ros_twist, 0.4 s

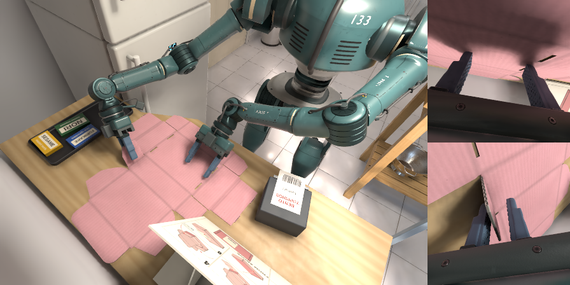R 566 -348 33, 25 58 -78, 10 78 62, 22. L 472 -161 18, 75 -12 -65, 15 99 0, 70. Base. Camera 809 75 647, -55 -31 -78, -55 84 6

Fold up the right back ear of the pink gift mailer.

right_twist: {linear: {x: 0.007, y: 0.008, z: 0.001}, angular: {x: 0.15, y: -0.46, z: 0.32}}
right_gripper: {position: 0.016}
left_twist: {linear: {x: 0.000, y: 0.000, z: 0.000}, angular: {x: 0.00, y: 0.00, z: 0.00}}
left_gripper: {position: 0.070}
cmd_vel: {linear: {x: 0.000, y: 0.000}, angular: {z: 0.000}}
